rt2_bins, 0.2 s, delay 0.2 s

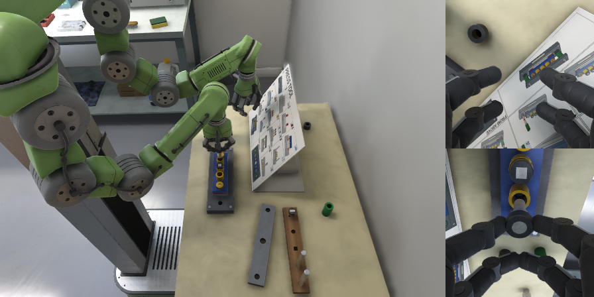R 348 92 152, -2 17 -98, -100 -8 0, 18, tips 18 -17 146, 18 17 146, -18 4 142, -18 -6 142. L 451 278 149, 0 0 -100, 75 66 0, 33, tips 19 25 147, 18 -24 146, -18 -24 147, -18 24 146. Base. Camera 413 -566 927, -5 64 -77, 100 2 -5

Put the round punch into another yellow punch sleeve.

0 128 128 122 130 127 128 248 128 128 128 128 128 128 128 128 128 128 128 128 128 128 128 128 128 128 188 128 128 128 128 128 128 128 128 128 128 128 128 128 128 128
